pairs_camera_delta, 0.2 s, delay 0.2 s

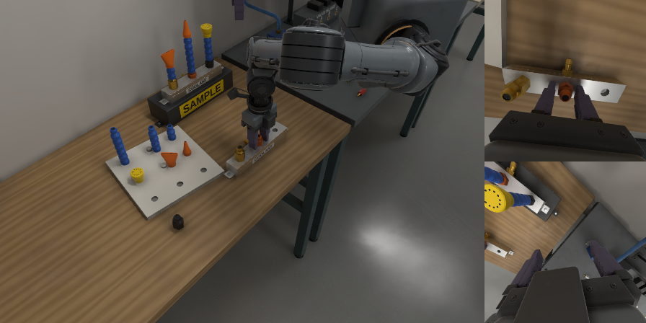R -15 -498 1187, 1 67 74, -11 -74 67, 94. L 48 -63 1071, 1 67 74, 70 -53 47, 38. Base. Camera 804, -1 -67 -74

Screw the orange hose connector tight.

R: position x=+0 y=+0 z=+0 | L: rotation rx=-0.4 ry=-34.1 rz=-37.9 | base forward=+0 left=+0 turn_left=+0.0
